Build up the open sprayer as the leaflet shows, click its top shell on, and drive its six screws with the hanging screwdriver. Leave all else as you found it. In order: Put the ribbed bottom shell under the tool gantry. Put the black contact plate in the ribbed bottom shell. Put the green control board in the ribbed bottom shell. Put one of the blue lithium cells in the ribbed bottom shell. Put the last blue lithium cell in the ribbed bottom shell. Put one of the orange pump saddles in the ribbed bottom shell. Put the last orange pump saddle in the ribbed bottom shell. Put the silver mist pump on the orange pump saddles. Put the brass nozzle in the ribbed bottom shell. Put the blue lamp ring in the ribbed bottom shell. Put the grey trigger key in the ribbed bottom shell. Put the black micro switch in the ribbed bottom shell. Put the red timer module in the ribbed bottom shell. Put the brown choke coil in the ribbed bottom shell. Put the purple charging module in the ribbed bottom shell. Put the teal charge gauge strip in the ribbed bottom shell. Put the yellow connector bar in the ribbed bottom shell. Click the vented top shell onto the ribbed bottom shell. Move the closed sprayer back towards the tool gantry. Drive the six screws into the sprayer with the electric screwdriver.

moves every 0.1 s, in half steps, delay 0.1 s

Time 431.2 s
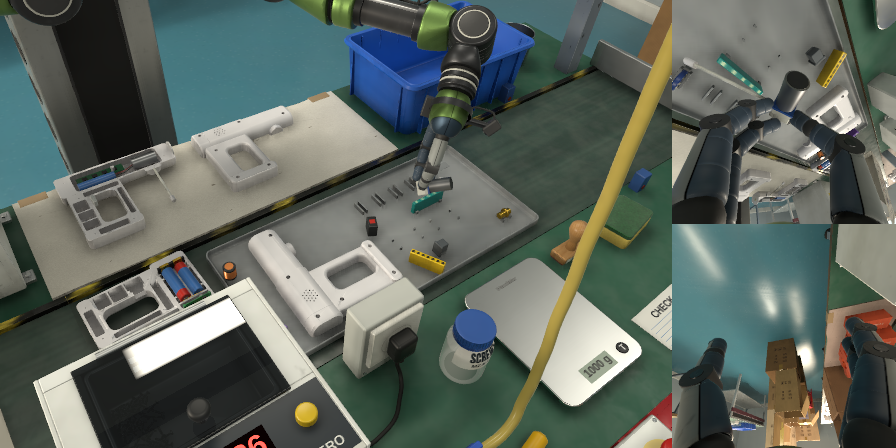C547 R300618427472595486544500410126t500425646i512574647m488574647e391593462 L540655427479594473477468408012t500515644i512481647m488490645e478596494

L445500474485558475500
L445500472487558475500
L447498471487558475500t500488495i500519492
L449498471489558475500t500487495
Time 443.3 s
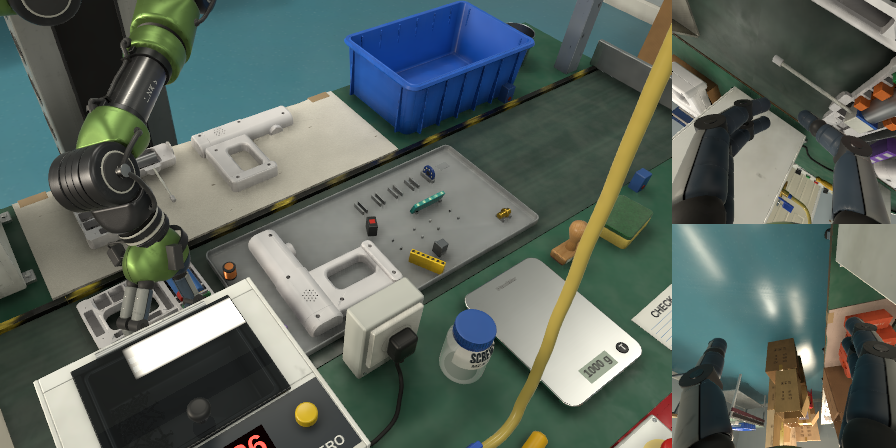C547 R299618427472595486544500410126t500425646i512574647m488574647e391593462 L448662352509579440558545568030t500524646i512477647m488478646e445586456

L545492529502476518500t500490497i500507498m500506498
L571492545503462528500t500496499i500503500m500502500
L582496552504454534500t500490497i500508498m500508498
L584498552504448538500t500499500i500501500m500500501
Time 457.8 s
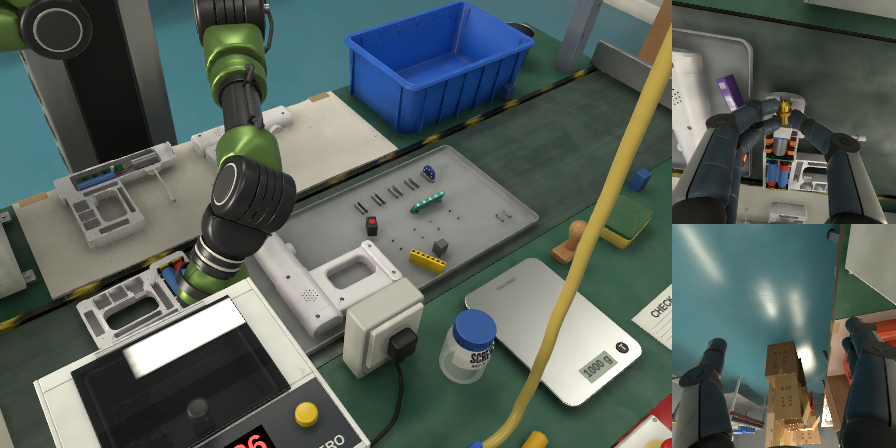C547 R299632427472595486544500410126t500425646i512574647m488574647e391607462 L466667359503600502420504440007t500513645i512487646m488489646e462597452

L502504500513512511500
L502506500515514510500
L502508500511512509500
L500508502507508505500
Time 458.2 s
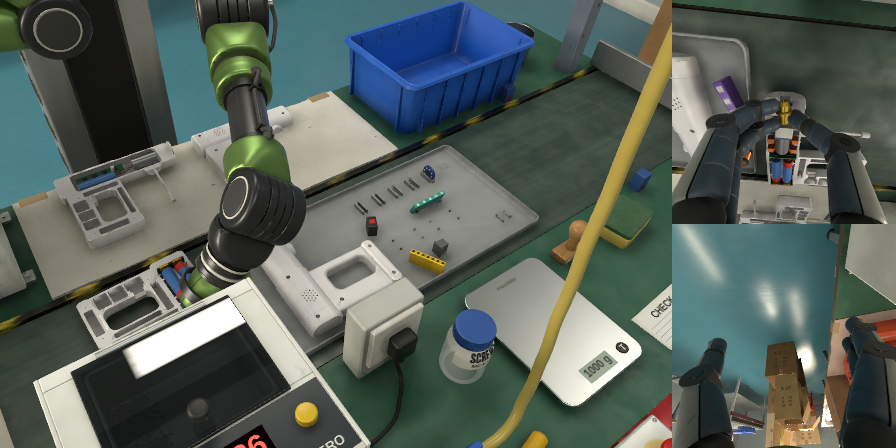C547 R299632427472595486544500410126t500425646i512574647m488574647e391607462 L466668359498600509417504445007t500513645i512487646m488489646e465592446

L500510502
L500510502
hold
hold
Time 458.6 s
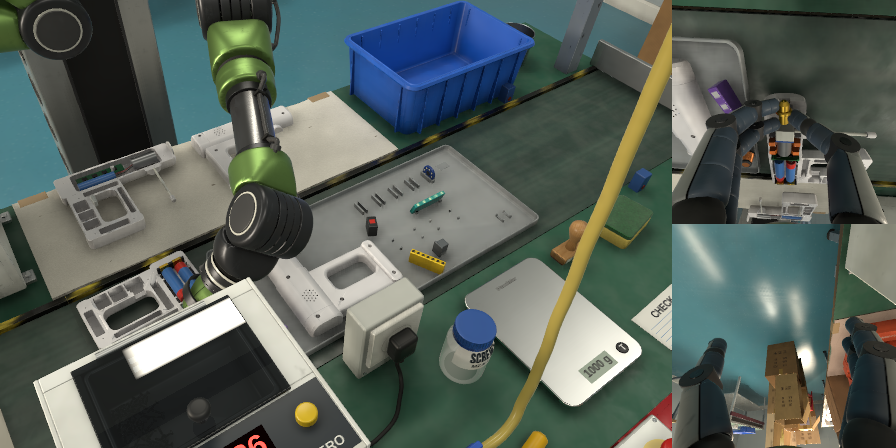C547 R299632427472595486544500410126t500425646i512574647m488574647e392607462 L466670359496599512415503448007t500513645i512487646m488489646e466588442

hold
Lt500494497i500508496m500503499
Lt500498499i500503499m500501500
Lt500501500i500499500m500499500
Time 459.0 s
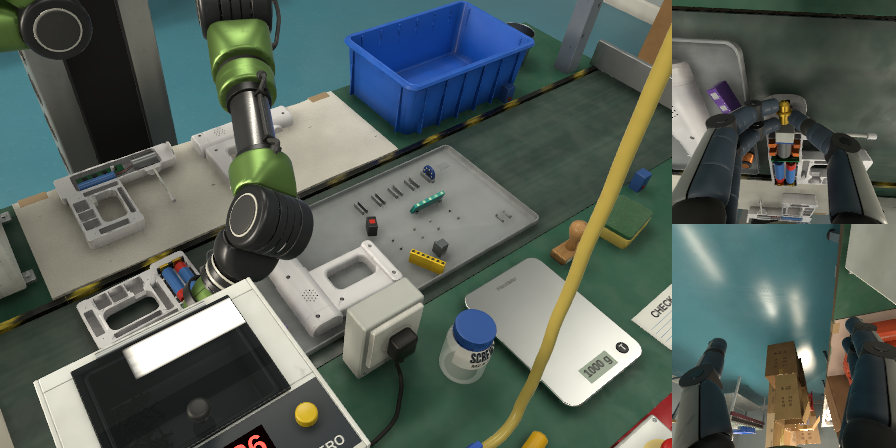C547 R299632427472595486544500410126t500425646i512574647m488574647e391607462 L466670359496599512415503448008t500513645i512487646m488489646e466588442

Lt500502500i500498500m500498500
Lt500504500i500497500m500497500
Lt500505501i500496500m500496500
Lt500507501i500495500m500495500
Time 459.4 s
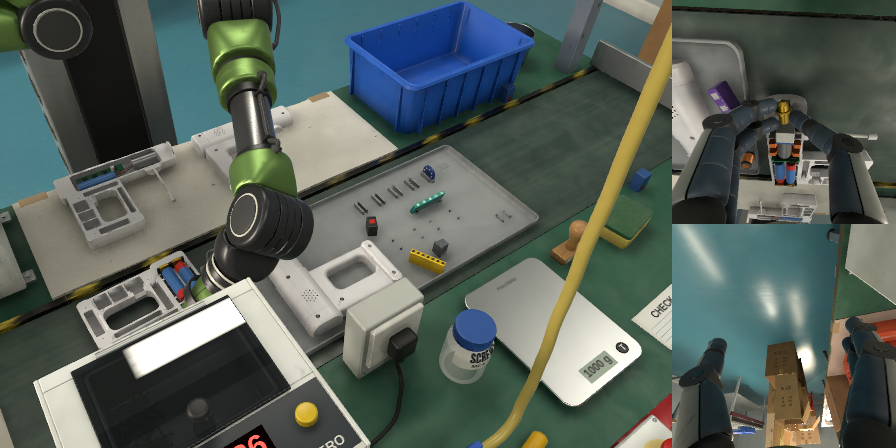C547 R299632427472595486544500410126t500425646i512574647m488574647e391607462 L466670359496599512415503448012t500515645i512484646m488487646e466588442

Lt500507501i500497500
Lt500506501i500499500m500497501
Lt500505500i500501500
hold
L498494502t500503501
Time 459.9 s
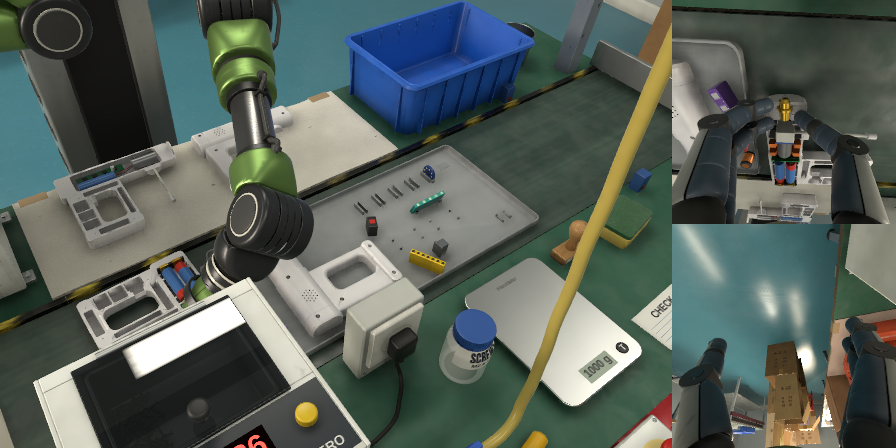C547 R299632427472595486544500410126t500425646i512574647m488574647e391607462 L466670359496599512415503448022t500520645i512480646m488482647e466588442

L498486502
L500476502t500500501
L500472502500500500500t500498500
L500478502t500497499
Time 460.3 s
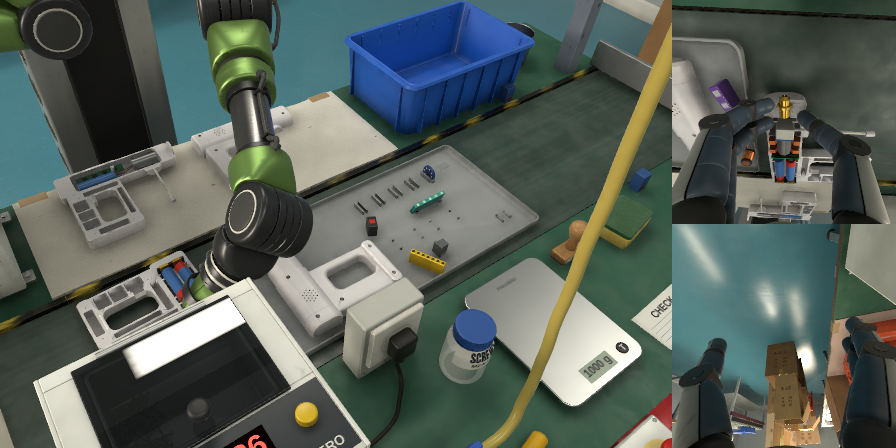C547 R299632427472595486544500410126t500425646i512574647m488574647e391607462 L466668359496599512415503448025t500523646i512481646m488481647e466589443

hold
L500494502
hold
hold
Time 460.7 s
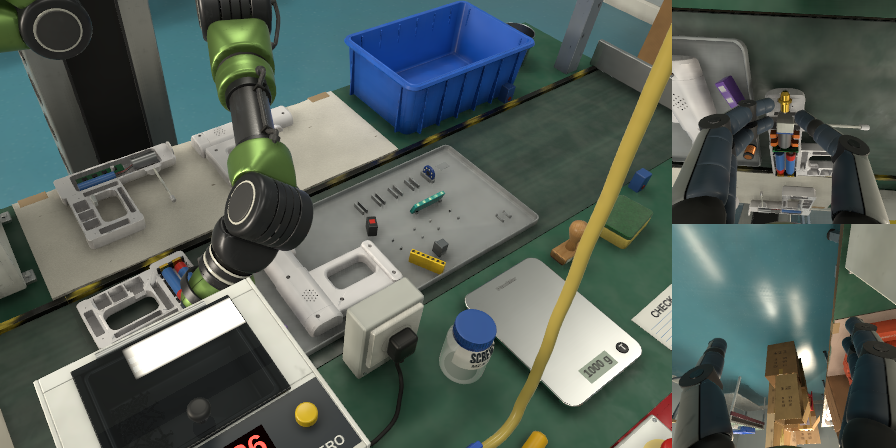C547 R299632427472595486544500410126t500425646i512574647m488574647e391607462 L466666359496599512415503448022t500520645i512481646m488481647e466589443

hold
L512484515500496500500t500506500i500493500m500493500
L526472534502490498500
L551472563501480494500
L569484585501474492500
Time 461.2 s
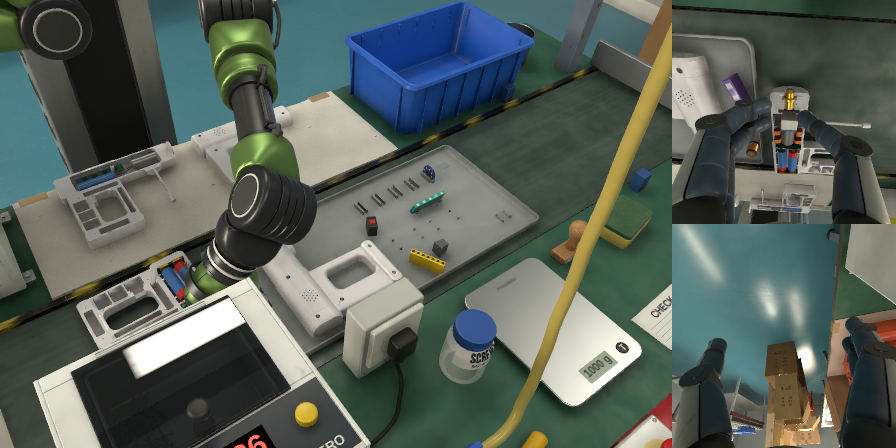C547 R299632427472595486544500410126t500425646i512574647m488574647e392607462 L468664361496599512416504446031t500524645i512477646m488477647e466592446

L583494602501468490500
L588498608501464490500
L590500609503460488500
L590500609503456486500
